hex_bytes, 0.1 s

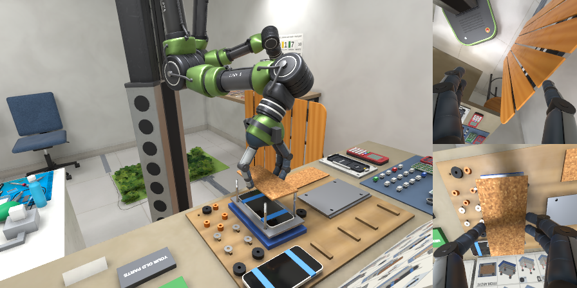R 94 300 521, 0 100 0, 89 0 46, 66, tips 0 -41 145, 12 42 147, -12 41 147. L 269 219 1207, 1 100 0, 58 0 82, 126, tips 0 75 145, 12 -74 147, -12 -74 147. Base. Camera 429, -2 37 93, 100 7 0

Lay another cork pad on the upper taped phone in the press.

8007FE8A6800800800975800800800800800800800800800800800800800800800000800800800800800800800800800800800800
